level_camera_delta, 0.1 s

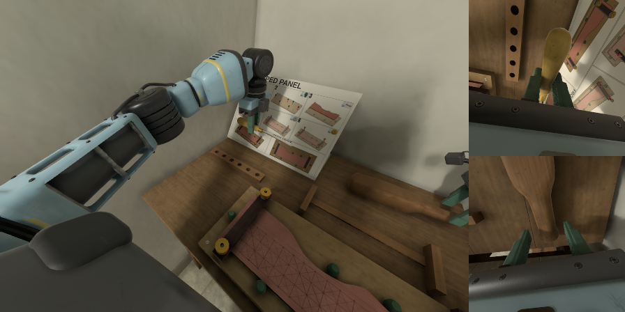R 577 380 214, 0 100 1, 55 0 83, 56. L 69 300 495, 3 100 -3, 63 0 77, 19. Base. Head 29 41. Camera 1231, 0 66 75, 100 0 0

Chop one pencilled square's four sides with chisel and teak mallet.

R497519503500500500498 L500500500500500500481 E500500
